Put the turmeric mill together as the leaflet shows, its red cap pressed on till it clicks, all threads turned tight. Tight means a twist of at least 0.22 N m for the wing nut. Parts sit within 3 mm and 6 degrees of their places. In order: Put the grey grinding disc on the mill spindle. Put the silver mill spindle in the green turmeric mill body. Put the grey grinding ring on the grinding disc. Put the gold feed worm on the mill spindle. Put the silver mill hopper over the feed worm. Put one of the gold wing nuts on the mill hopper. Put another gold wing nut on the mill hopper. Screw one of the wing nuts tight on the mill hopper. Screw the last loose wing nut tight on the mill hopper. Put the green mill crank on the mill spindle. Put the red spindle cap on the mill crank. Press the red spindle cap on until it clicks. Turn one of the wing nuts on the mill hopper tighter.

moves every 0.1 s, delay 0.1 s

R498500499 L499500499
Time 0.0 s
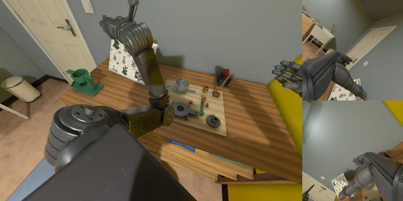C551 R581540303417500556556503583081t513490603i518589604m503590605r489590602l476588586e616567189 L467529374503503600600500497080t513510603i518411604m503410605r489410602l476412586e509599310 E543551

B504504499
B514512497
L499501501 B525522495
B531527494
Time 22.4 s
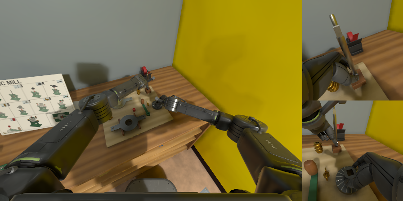C549 R512640366450585518535500594017t513518604i513558605m505537555r492533550l482533545e587591292 L493636401539590518543500410003t513473604i513450605m505463557r492467552l483467546e450578306 E500549

Lm500500498r500500498l500500498
Rm500501499r500501498l500501499
Lm500500498r500500498l500499498
hold
Lm500500498r500499499
hold
Rm500500499r499501499l500501499
Lm500499499r500499499l500499499
hold
L500498495
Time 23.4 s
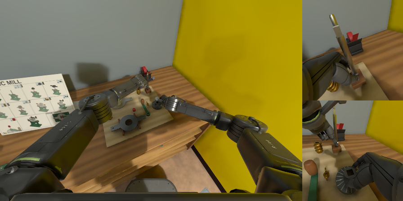C549 R512640366450585518535500594017t513518604i513558605m505538553r491535547l482535543e587591292 L493636401539590518543500410003t513473604i513450605m505463553r492466548l482465543e450578306 E500549

L500497495
R501498499 Lr499499499
hold
hold
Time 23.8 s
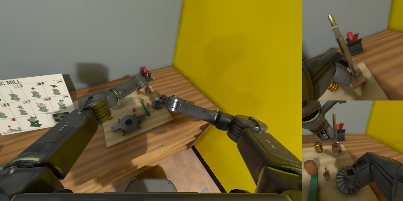C549 R512640366450585518535500594017t513518604i513558605m505538552r491535547l482535543e587591292 L493636401539590518543500410004t513473604i513450605m505462553r492465547l482465542e449578306 E500549

R501488498 L500487496
R502477497 L500476495500501500500
R505467495t504522493r500501500 L499467492500503500500e482485504
R510462490500500500500 L498465488500506500500
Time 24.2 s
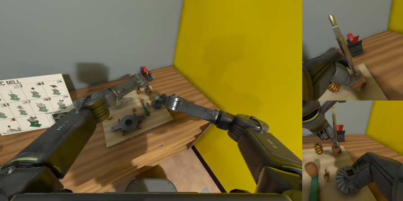C549 R512637366450585518535500594017t512518604i513558605m505538552r491535547l482535543e588590292 L493632400539590518543500410004t513473604i513450605m505462553r491464547l482465542e447577306 E500549

R518455485 L496466481500512500500
R525451480e528475493 L493468473500518500500
R529447477e532471490 L491469468500521500500
R530446476 L491468466500523500500
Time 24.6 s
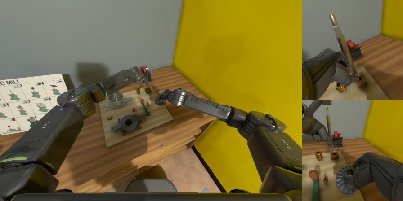C549 R517622362450585519535500594017t514518604i513559605m505538552r491536547l482535543e596583290 L491621395541590514531500405004t512473604i513450605m505462553r491464547l482465542e434572306 E500549

R530446476 L491468466500524500500
R531446476500499500500 L491468466500524499500
R531446476 L491468466499524499500
R530445476 L491467466499524500500t504477491r500499500
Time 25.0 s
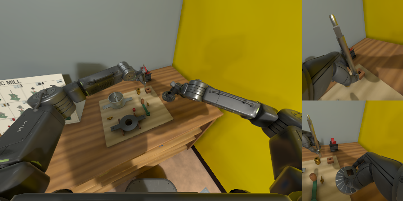C549 R528604354450585519535500594017t514518604i513559605m505538552r491536547l482535543e608573285 L488610383543590502504501400004t512473604i513450605m505462553r491464547l482465542e418568302 E500549

R530445476e523470480 L491468466500524500500e477486490
R531445476e521470478 L492469466500523500500
R531445476e520472476 L493471470500521499500
R530447477e515475478 L495476475499518500500
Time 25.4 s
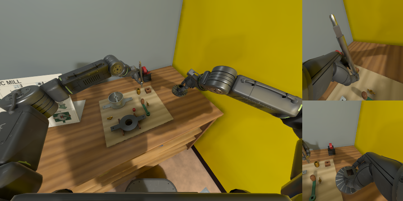C549 R538584346450585519534499594017t514518604i513559605m505538552r491536547l482535543e617563277 L485599372542590490476500403004t513472604i513450605m505462553r491464547l482465542e408563298 E500549

R527452479 L497485484499512500500
R522460483 L499492492
R514475489
R507487494
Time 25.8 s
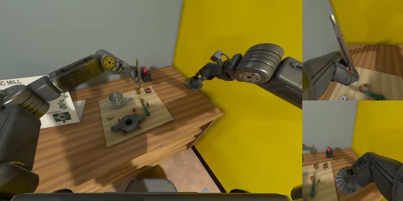C549 R548568339450585519534499594017t514518604i513559605m505538552r491536547l482535543e623555268 L483593365540590483460500408004t513472604i513450605m505462553r491464547l482465542e405561296 E500549

hold
R501498498500499500500
hold
R501499498
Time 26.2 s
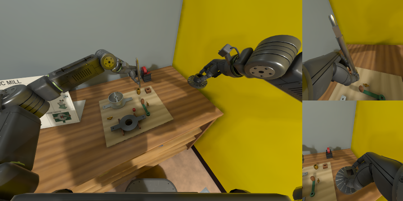C549 R549565338450585518534500594017t514518604i513559605m505538552r491536547l482535543e623554267 L483593365540590482460500408004t513472604i513450605m505462553r491464547l482465542e405561296 E500549

hold
hold
L500500499
R501499499 L501501500
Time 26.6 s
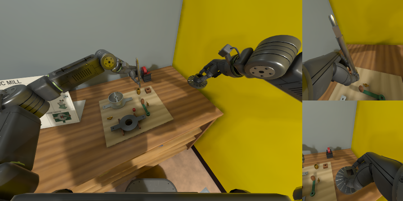C549 R549565338450585518533500594017t514518604i513559605m505538552r491536547l482535543e623554267 L483593365540590482460500408004t513472604i513450605m505462553r491464547l482465542e405561296 E500549

hold
hold
R501499498
hold
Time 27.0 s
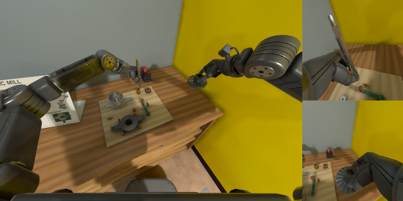C549 R549565338450585518533500594017t514518604i513559605m505538552r491536547l482535543e623554267 L483593366540590482460499408004t513472604i513450605m505462553r491464547l482465542e405561296 E500549

hold
B500501502
B499506508
B497514518
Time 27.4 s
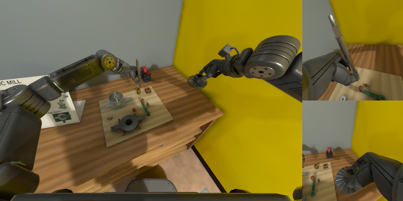C549 R549565338450585518533500594017t514518604i513559605m505538552r491536547l482535543e623554267 L483593366540590482460499408004t513472604i513450605m505462553r491464547l482465542e405561296 E500549

B494522529
B492529540
B491536550
B489543558
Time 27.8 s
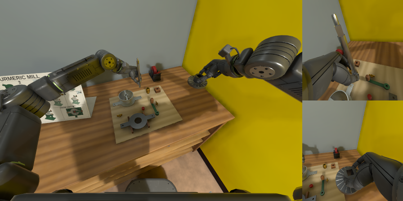C549 R549565338450585518533500594017t514518604i513559605m505538552r491536547l482535543e622554266 L483593365539590482460499408004t513472604i513450605m505462553r491464547l482465542e403561296 E500549

B487548565
B486551570
B485554575
B484557578
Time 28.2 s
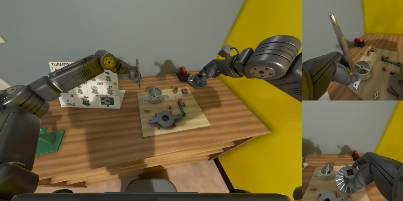C549 R549565337450585518533500594017t514518604i513559605m505538552r491536547l482535543e623554266 L483593365540590482460499408004t513472604i513450605m505462553r491464547l482465542e404561295 E500549

B483557579
B483557578
B484556576
B485553573
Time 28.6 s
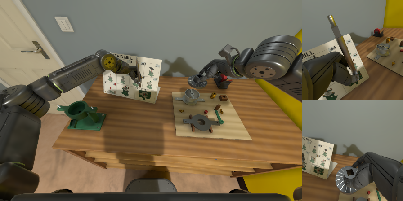C549 R549565337450585518533500594017t514518604i513559605m505538552r491536547l482535543e623554266 L483593365540590482460499408004t513472604i513450605m505462553r491464547l482465542e405561295 E500549

B486549568
B488544561
B490539554
B492533545
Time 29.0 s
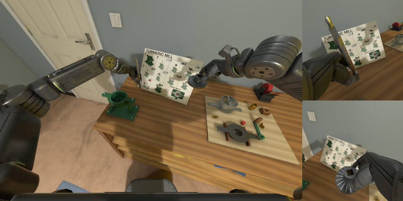C549 R549565337450585518533500594017t514518604i513559605m505538552r491536547l482535543e624554266 L483593365540590482460500408004t513472604i513450605m505462553r491464547l482465542e405561296 E500549

B494526535
B495518524
Rt501522494 B497510514
hold
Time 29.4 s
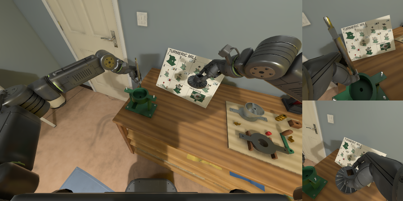C549 R549565337450585518533500594017t514518604i513559605m505538552r491536547l482535543e624554266 L483593365540590482460499408004t513472604i513450605m505462553r491464547l482465542e405561295 E500549

hold
hold
hold
hold
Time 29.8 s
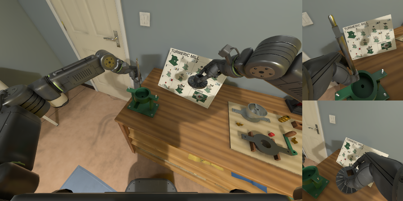C549 R549565338450585518533500594017t512518604i513558605m505538552r491536547l482535543e622554266 L483593365539590482460499408004t513472604i513450605m505462553r491464547l482465542e404561296 E500549

hold
hold
hold
Rt504522493
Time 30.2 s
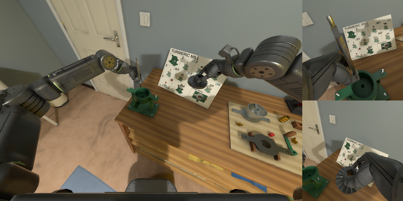C549 R549565338450585518533500594017t512518604i513558605m505538552r491536547l482535543e623554266 L483593365540590482460499408004t513472604i513450605m505462553r491464547l482465542e404561296 E500549

L499499498
hold
hold
L503508497500500501500
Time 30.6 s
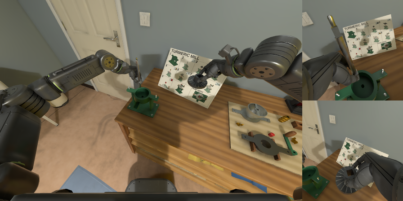C549 R549565338450585518533500594017t513518604i513559605m505538552r491536547l482535543e623554266 L483593365540590482460499408004t513472604i513450605m505462553r491464547l482465542e404561296 E500549

L505518497
L507525497500499502500
L506526497
L504528497500499502500
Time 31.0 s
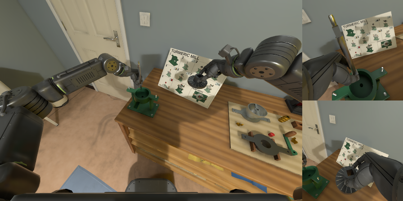C549 R549565338450585518533500594017t514518604i513559605m505538552r491536547l482535543e623554266 L485598365538591482460499408004t513472604i513450605m505462553r491464547l482465542e405563296 E500549

L502529497
L500526497
L499520498
L499511498
